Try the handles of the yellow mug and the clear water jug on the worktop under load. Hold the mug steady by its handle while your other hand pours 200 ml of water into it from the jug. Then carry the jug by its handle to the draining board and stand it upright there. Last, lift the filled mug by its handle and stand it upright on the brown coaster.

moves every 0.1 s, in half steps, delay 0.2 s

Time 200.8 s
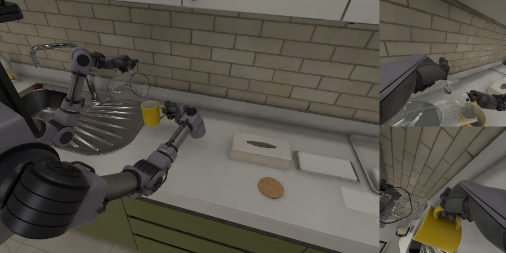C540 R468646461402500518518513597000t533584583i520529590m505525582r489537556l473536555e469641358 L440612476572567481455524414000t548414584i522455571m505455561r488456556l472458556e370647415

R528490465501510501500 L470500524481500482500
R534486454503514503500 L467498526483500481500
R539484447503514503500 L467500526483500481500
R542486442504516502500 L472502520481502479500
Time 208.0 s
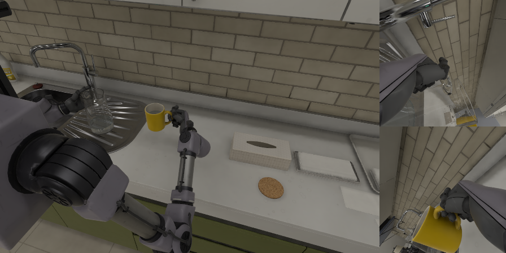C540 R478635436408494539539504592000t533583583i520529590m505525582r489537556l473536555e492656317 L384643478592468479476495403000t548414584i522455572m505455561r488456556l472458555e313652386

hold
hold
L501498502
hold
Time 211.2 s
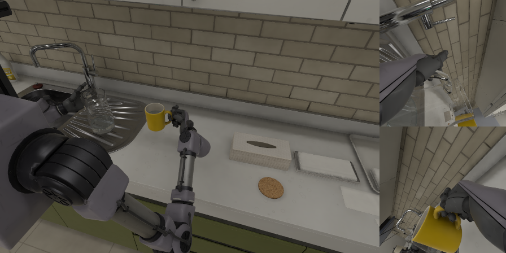C540 R478635437408494539539504592000t533583583i520529590m505525582r489537556l473536555e492656317 L382643478592468478476495403000t564404579i524420605m505416611r486422606l467431591e311652385

hold
L498498501
hold
hold
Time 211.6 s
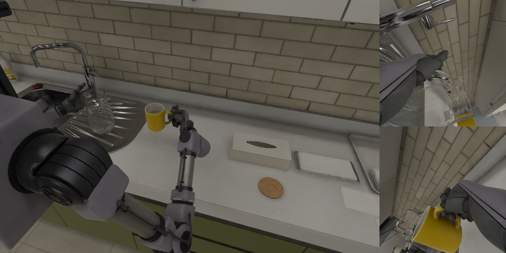C540 R478635437408494539539504592000t533583583i520529590m505525582r489537556l473536555e492656317 L381643477592468478476495403000t564404579i524420605m505416611r486422606l467431591e310652385

L499500498
hold
hold
L501500502
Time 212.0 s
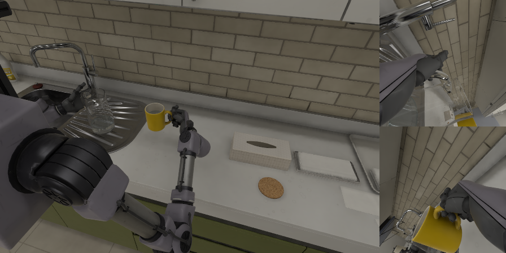C540 R478635437408494539539504592000t533583583i520529590m505525582r489537556l473536555e492656317 L381643477592468478476495403000t564404579i524420605m505416611r486422606l467431591e310652385

hold
hold
hold
hold
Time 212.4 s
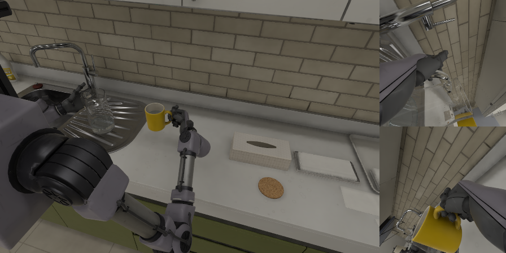C540 R478635437408494539539504592000t533583583i520529590m505525582r489537556l473536555e492656317 L381643477592468478476495403000t564404579i524420605m505416611r486422606l467431591e310652385

hold
hold
hold
hold
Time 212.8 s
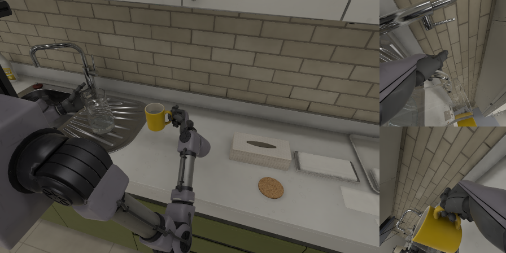C540 R478635437408494539539504592000t533583583i520529590m505525582r489537556l473536555e492656317 L381643477592468478476495403000t564404579i524420605m505416611r486422606l467431591e310652385

hold
L500500500
L499500498
hold
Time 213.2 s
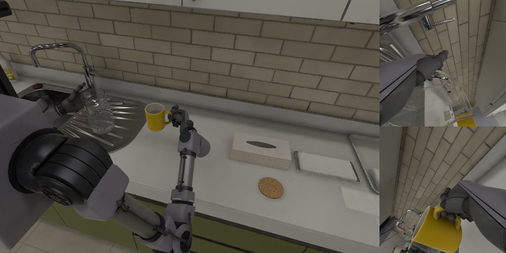C540 R478635437408494539539504592000t533583583i520529590m505525582r489537556l473536555e492656317 L381643477592468478476495403000t564404579i524420605m505416611r486422606l467431591e310652385

hold
hold
L496502506505498502500
L491506513508496503500
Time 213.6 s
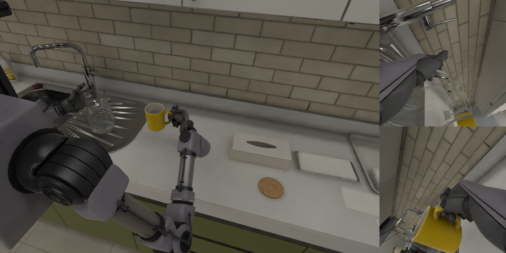C540 R478635437408494539539504592000t533583583i520529590m505525582r489537556l473536555e492656317 L381643477592468478476495403000t564404579i524420605m505416611r486422606l467431591e310652385

L485508519509496505500
L481508520510498506500
L475508521510498511500
L468508522508498516500
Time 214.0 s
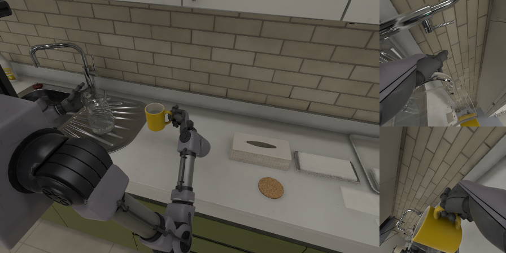C540 R478635437408494539539504592000t533583583i520529590m505525582r489537556l473536555e492656317 L379644479593471479478499403000t564404579i524420605m505416611r486422606l467431591e310651386

L460508522505498520500
L451506522504500518500
L440506523503500516500
L431508518502498517500
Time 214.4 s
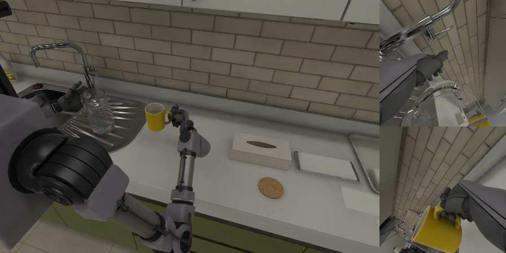C540 R478635437408494539539504592000t533583583i520529590m505525582r489537556l473536555e492656317 L373647483596482479479502402000t564404579i524420605m505416611r486422606l467431591e307647390

L424512504499498525500
L427514487495498531500
L439498476492500535500
L456476474494500534500
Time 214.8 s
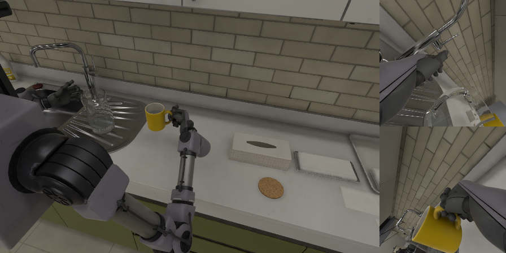C540 R478635437408494539539504592000t533583583i520529590m505525582r489537556l473536555e492656317 L359649486598496479479500402000t564404579i524420605m505416611r486422606l467431591e299641392

L491438478497500526500
L523408480
L547396482499502498500
L556398482499504489500
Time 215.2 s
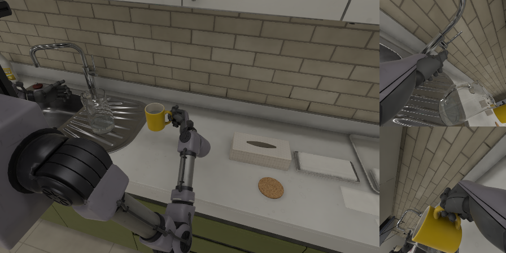C540 R477635437408494539539504592000t533583583i520529590m505525582r489537556l473536555e492656317 L350645481596518480481491402000t564404579i524420605m505416611r486422606l467431591e285632386

L559398480501504484500
L558400476502504481500
L555404476501506479500
L551408473498508479500
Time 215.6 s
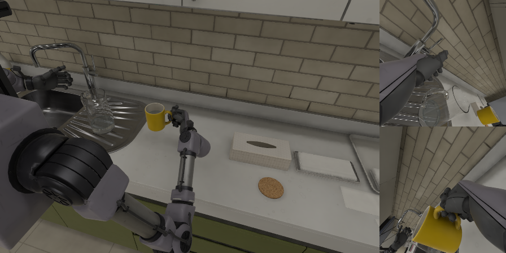C540 R478635437408494539539504592000t533583583i520529590m505525582r489537556l473536555e492656317 L360623477597513478479492403000t564404579i524420605m505416611r486422606l467431591e281626387

L543420475499506480500
L535434476498506483500
L525452483500504487500
L517466489500504491500
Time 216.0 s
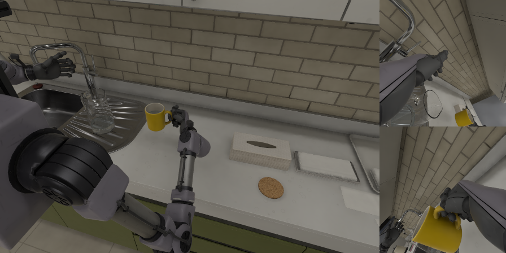C540 R478635437408494539539504592000t533583583i520529590m505525582r489537556l473536555e492656317 L371604472596500474474495404000t564404579i524420605m505416611r486422606l467431591e282625389

L508484494
hold
L500500500
hold
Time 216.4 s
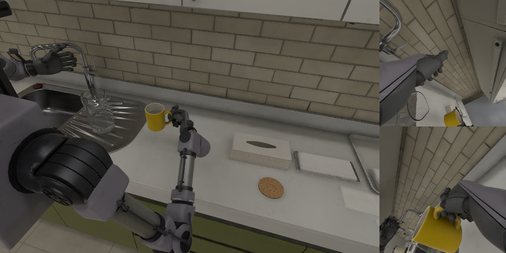C540 R478635437408494539539504592000t533583583i520529590m505525582r489537556l473536555e492656317 L375596469596494471471497404000t564404579i524420605m505416611r486422606l467431591e283626391

hold
B501494496
B504482488
B506469480
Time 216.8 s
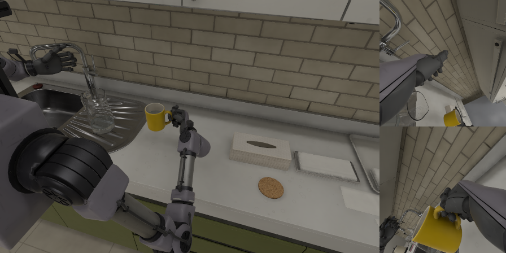C540 R478635437408494539539504592000t533583583i520529590m505525582r489537556l473536555e492656317 L375596469596494471471497404000t564404579i524420605m505416611r486422606l467431591e283626391

B508457472
B509447466
B511440461
B511436458
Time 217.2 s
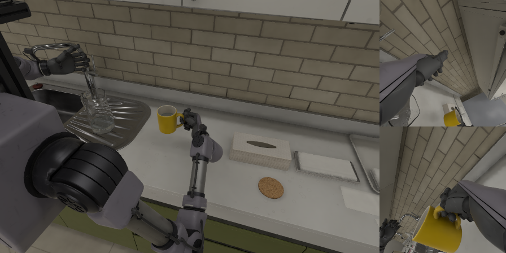C540 R494635431410494544544504590000t533583583i520529590m505525582r489537556l473536555e503656310 L393596468594494466466497406000t564404579i524420605m505416611r486422606l467431591e298626395

B511435457
B511435457
B511439460
B510446465
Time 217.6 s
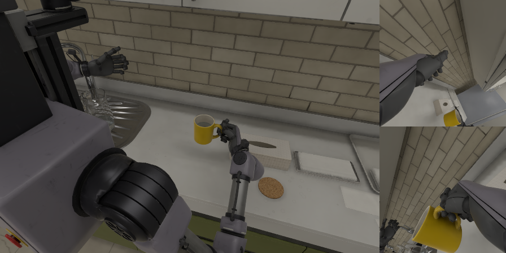C540 R533635414416494554554504584000t533583583i520529590m505525582r489537556l473536555e527656293 L437596463589494455455497411000t564404579i524420605m505416611r486422606l467431591e333626401

B508455470
B506466477
B504478485
B502491494
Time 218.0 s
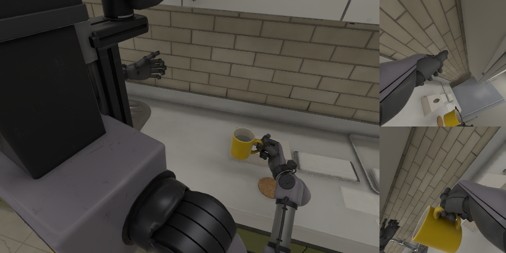C540 R565634395422494563563504578000t533583583i520529590m505525582r489537556l473536555e546656276 L475596454584493446446497416000t564404579i524420605m505416611r486422606l467431591e365626404

hold
hold
hold
hold
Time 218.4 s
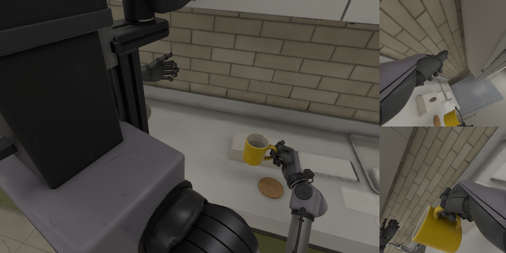C540 R573635390424494565565504576000t533583583i520529590m505525582r489537556l473536555e551656271 L484596451582494444444497417000t564404579i524420605m505416611r486422606l467431591e373626404

hold
hold
R509506497499502501500
R520514492499504501500
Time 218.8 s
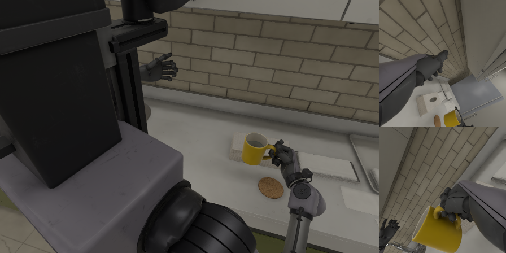C540 R572635390424494565565504576000t533583583i520529590m505525582r489537556l473536555e551656271 L484596451583494444444497417000t564404579i524420605m505416611r486422606l467431591e373626404

R532524487499506501500
R542532483499510501500
R556542478500512503500
R565550472500514503500
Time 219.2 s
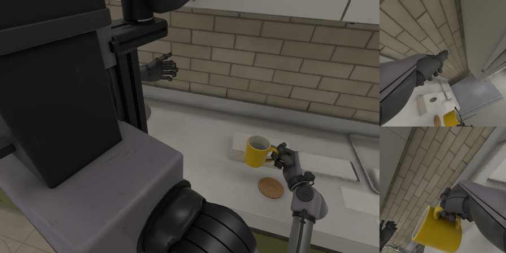C540 R575637389425494566566504575000t533583583i520529590m505525582r489537557l473536555e552655269 L484596451583494444444497417000t564404579i524420605m505416611r486422606l467431591e373626404

R567548472499516501500
R563544474500514500500
R549542479500512500500
R537540484499508501500
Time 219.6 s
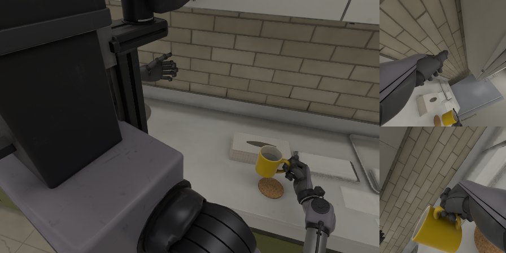C540 R589647383433494574574505567000t533583583i520529590m505525582r489537556l473536555e557651264 L484596451583494444444497417000t564404579i524420605m505416611r486422606l467431591e373626404

R522540491499506501500
R513538496
R506542500
R503540500
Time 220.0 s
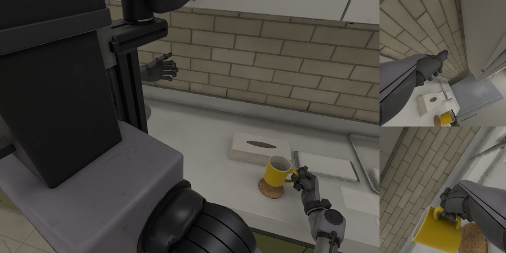C540 R597656380438494578578505563000t533583583i520529590m505525582r489537557l473536555e558649263 L484596451583494444444497417000t564404579i524420605m505416611r486422606l467431591e373626404

R500534500
R500526500
R500514500
hold
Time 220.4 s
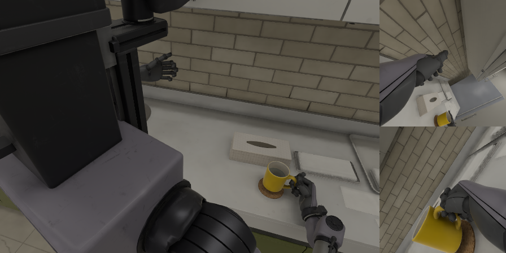C540 R598665380438494578578505562000t533583583i520529590m505525582r489537557l473536555e557651266 L484596451583494444444497417000t564404579i524420605m505416611r486422606l467431591e373626404

hold
hold
R501500501
R501504501
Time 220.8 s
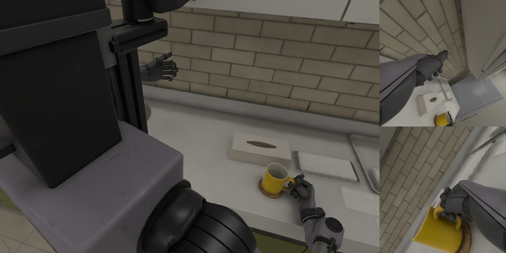C540 R598667380438494578578505562000t533583583i520529590m505525582r489537557l473536555e556652266 L484596451583494444444497417000t564404579i524420605m505416611r486422606l467431591e373626404

R500506500501500501500
R500506500
R500506500
R501506501
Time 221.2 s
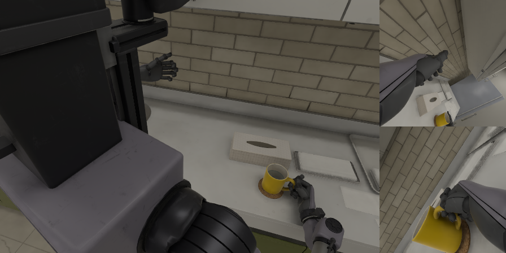C540 R598667380438494578578505562000t533583583i520529590m505525582r489537557l473536555e556652267 L484596451583494444444497417000t564404579i524420605m505416611r486422606l467431591e373626404

R500508500500500500500
R500496500
R499496499
hold
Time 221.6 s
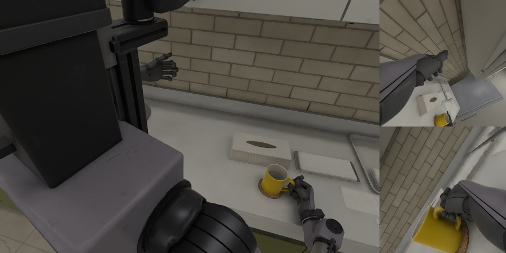C540 R598668380438494578578505562000t533584583i520529590m505525582r489536557l473536555e556652268 L484596451583494444444497417000t564404579i524420605m505416611r486422606l467431591e373626404

hold
hold
hold
Rt503499502i500501506m500503510r500502503
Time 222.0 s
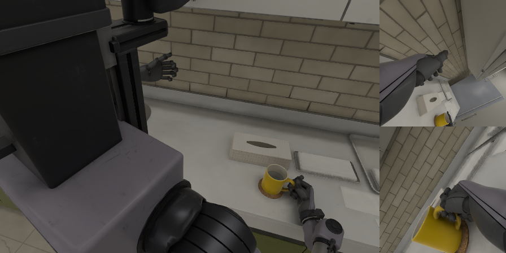C540 R598668380438494578578504562000t533583583i520529590m505525582r489536557l473536555e556652267 L484596451583494444444497417000t564404579i524420605m505416611r486422606l467431591e373626404

Rt504498500i500502507m500506513r500503504
Rt504496499i500503507m500507513r500504504
R499500501t505499500i500503507m500507512r500503503
Rt505501501i500502506m500500506r500500502
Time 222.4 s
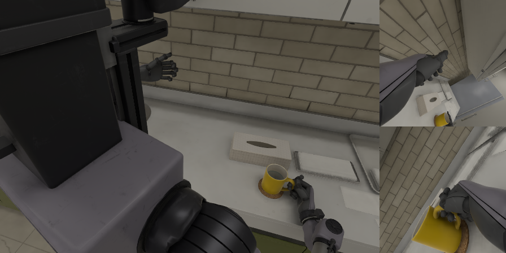C540 R598668380438494578578504562000t534583584i520529593m505526587r489537558l473536555e556652267 L484596451583494444444497417000t564404579i524420605m505416611r486422606l467431591e373626404

Rt505502500m500497502r500497500
R500500500t505502500i500499503m500496502r500495497
Rt504502499m500498503r500495496
Rt504502498i500499500r500496495
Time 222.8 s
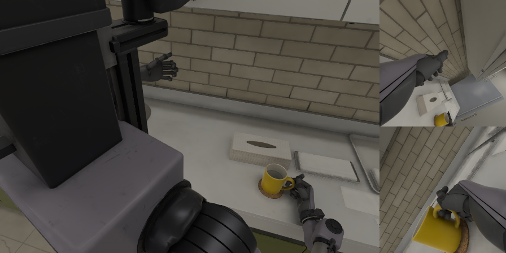C540 R598668380438494578578505562000t541582584i520532602m505532600r489540561l473536555e556652267 L484596451583494444444497417000t564404579i524420605m505416611r486422606l467431591e373626404

Rt504502497i500499498m500500502r500498496
Ri500500497r500502500
Ri500500497r500503503
Rr500503503
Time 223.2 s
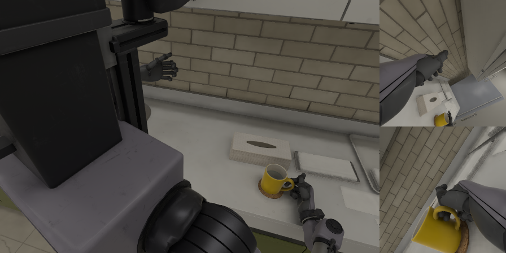C540 R598668380438494578578505562000t546585582i519531603m505529603r489534556l473536555e556652267 L484596451583494444444497417000t564404579i524420605m505416611r486422606l467431591e373626404

Ri500500501r500503504
Ri500500503r500503504
R499500501i500500504r500503504
Ri500500503r500501502
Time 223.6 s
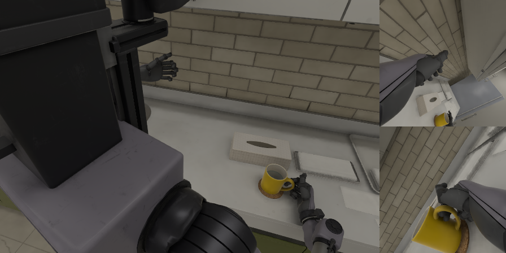C540 R598668380438494578578505562000t548585580i520531601m505529604r489537558l473536555e556652267 L484596451583494444444497417000t564404579i524420605m505416611r486422606l467431591e373626404

Ri500500501r500499500
Ri500499498r500496497
Rt499500500i500499496r500495496
R501502501i500500497r500496495
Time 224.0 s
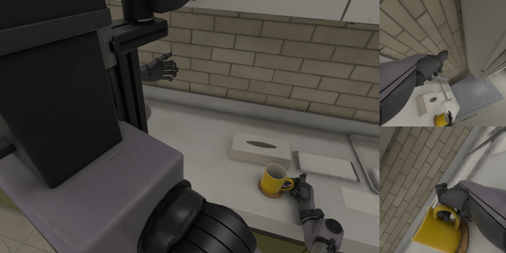C540 R597668380438494578578505562000t548585580i519531605m505529604r489540561l473536555e556652267 L484596451583494444444497417000t564404579i524420605m505416611r486422606l467431591e373626404

R507504507i500500497r500497495
R511506514t500499500i500501499r500501498
R515502522i500501501m500501500r500502502
R521498519i500502502m500504499r500503504
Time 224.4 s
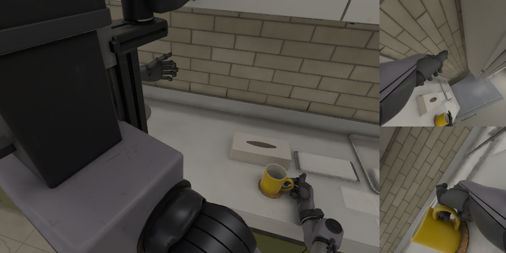C540 R598669381438494578578505562000t547586580i520531601m505529604r489534556l473536555e556652268 L484596451583494444444497417000t564404579i524420605m505416611r486422606l467431591e373626404

R527490511m500505500
R535480497m500505499
R546470484
R547456475m500502500
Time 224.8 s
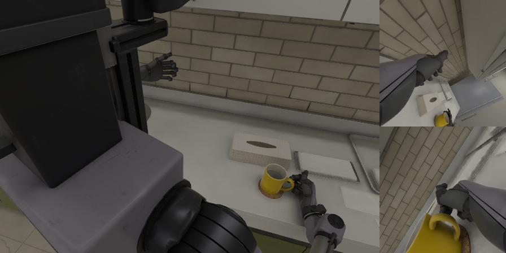C540 R602668384438494578578505562000t547585580i520532602m505533603r489537558l473536555e558652274 L484596451583494444444497417000t564404579i524420605m505416611r486422606l467431591e373626404

R539442469
R531432466m500501500
R522436468
R518448475
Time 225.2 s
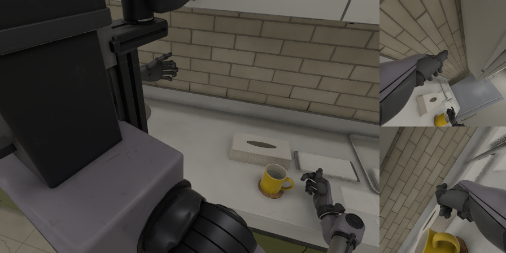C540 R611659379438494578578505562000t547585580i520533602m505536603r489537559l473536555e565646270 L484596451583494444444497417000t564404579i524420605m505416611r486422606l467431591e373626404

R513462482
R507478490
R502490496
hold
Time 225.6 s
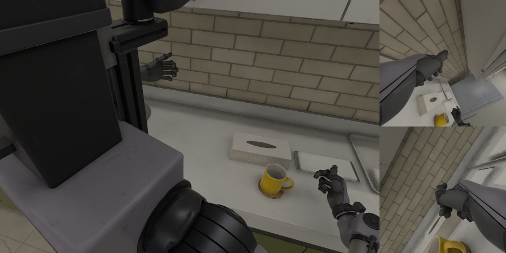C540 R615648374438494578578505562000t547585580i520533602m505536603r489537559l473536555e569640263 L484596451583494444444497417000t564404579i524420605m505416611r486422606l467431591e373626404

hold
hold
Rt503482521i503535523m500526520r501499532l501498525
Rt487455540i503539523m500534522r498533562l497520550
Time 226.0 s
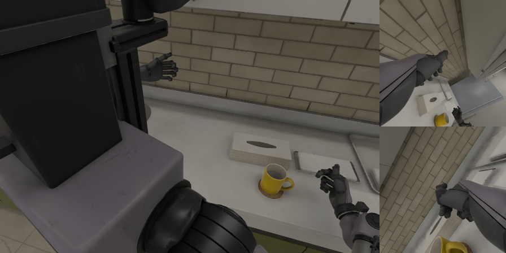C540 R615647373438494578578505562000t548585580i520533602m505536603r489537559l473536555e570639262 L484596451583494444444497417000t564404579i524420605m505416611r486422606l467431591e373626404

Rt470442539i503532516m500531517r498540557l492541551
Rt466448525i502521504m500521506r497536529l491546530
Rt477464509i501515501m500512502r499518505l495526508
Rt490477502i501515501m500512501r499516502l497516500
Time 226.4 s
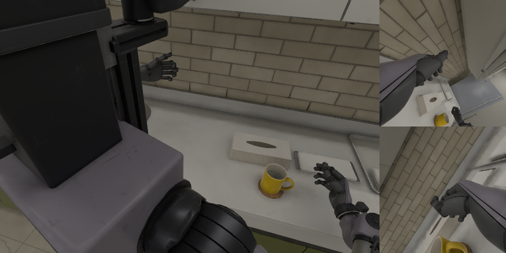C540 R615647373438494578578505562004t540548616i522568624m505566624r488558616l471550603e570639262 L484596451583494444444497417000t564404579i524420605m505416611r486422606l467431591e373626404

Rt496483501i501512500m500512500r498518502l497514499
Rt498486500i501511500m500513500r499515501l497514497
Rt499487500i501511500m500514500r499513500l498511497
Rt500490500i501511500m500514500r499512500l498509496
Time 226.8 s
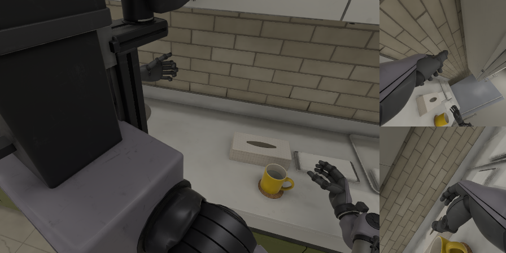C540 R615647373438494578578505562059t516510625i524585626m505582626r486584622l464584610e570639262 L484596451583494444444497417000t564404579i524420605m505416611r486422606l467431591e373626404

Rt500492500i501511499m500513499r499512500l498509496
Rt500490499i501508499m500511500l499507497
Rt500492498m500507500r499506500
Ri500502500
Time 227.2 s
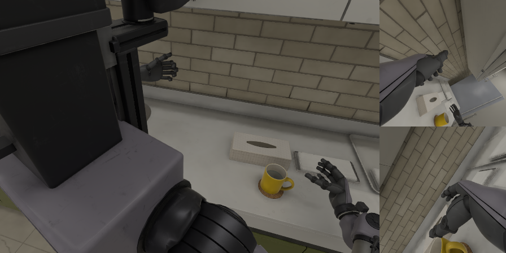C540 R615647373438494578578505562089t515495625i525600626m505599626r484600622l462596606e570639262 L484596451583494444444497417000t564404579i524420605m505416611r486422606l467431591e373626404

Ri500501500
Ri500501500
hold
hold
